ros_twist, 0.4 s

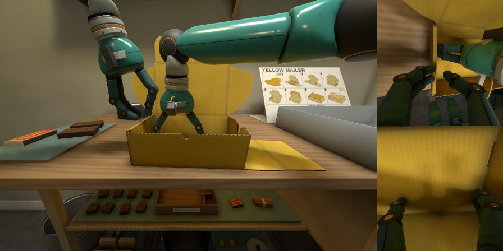R 544 29 17, 13 1 -99, 4 100 1, 126, tips 0 -75 145, 12 74 147, -12 73 147. L 497 112 114, 13 -23 -96, -8 -97 22, 14, tips 0 14 146, 12 -16 146, -12 -18 147. Base. Head 0 17. Camera 195 -1 169, 96 0 -29, 0 -100 0

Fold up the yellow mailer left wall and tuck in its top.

right_twist: {linear: {x: 0.000, y: 0.000, z: 0.000}, angular: {x: 0.00, y: 0.00, z: 0.00}}
right_gripper: {position: 0.126}
right_thumb: {thumb_x: 0.000, thumb_y: 0.000, thumb_z: 0.000}
right_index: {index_x: 0.000, index_y: 0.002, index_z: -0.002}
right_middle: {middle_x: 0.000, middle_y: 0.002, middle_z: -0.001}
left_twist: {linear: {x: -0.002, y: -0.011, z: -0.011}, angular: {x: -0.31, y: 0.16, z: -0.05}}
left_gripper: {position: 0.008}
left_thumb: {thumb_x: 0.000, thumb_y: -0.009, thumb_z: 0.000}
left_index: {index_x: 0.000, index_y: 0.000, index_z: 0.000}
left_middle: {middle_x: 0.000, middle_y: 0.003, middle_z: 0.000}
cmd_vel: {linear: {x: 0.000, y: 0.000}, angular: {z: 0.000}}
head: {pan: 0.00, tilt: 0.00}
